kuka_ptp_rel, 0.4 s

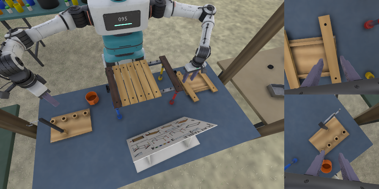R joints 89 64 -70 85 88 -109 68, 474 -433 253, -1 0 -100, -74 -68 1, 46. L joints 79 76 -91 107 84 -80 37, 405 397 78, 0 0 -100, 8 -100 0, 56. Torso joints 387. Base. Camera 880 -90 854, -48 15 -86, 25 97 3

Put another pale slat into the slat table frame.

L: PTP_REL {A1 -0.43, A2 -0.15, A3 -0.16, A4 -0.22, A5 -0.25, A6 0.50, A7 0.47}
